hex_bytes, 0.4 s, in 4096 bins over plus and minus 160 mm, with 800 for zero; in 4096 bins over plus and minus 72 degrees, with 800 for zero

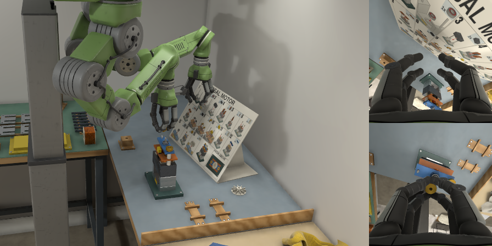R -30 669 1416, 0 100 -1, 62 -1 -78, 0, tips 19 -4 146, 18 6 146, -18 5 146, -18 -5 146. L 98 663 1687, 0 100 0, 90 0 -45, 30, tips 19 23 147, 18 -23 147, -18 -23 147, -18 23 147. Base. Camera 1703, 3 42 91, 100 -7 0

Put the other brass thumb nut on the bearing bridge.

90C6A38F27FF8045D7FFF8008008008008008008008008008008008008087FC803800800800C37800800800800800800800800800800800800800800800
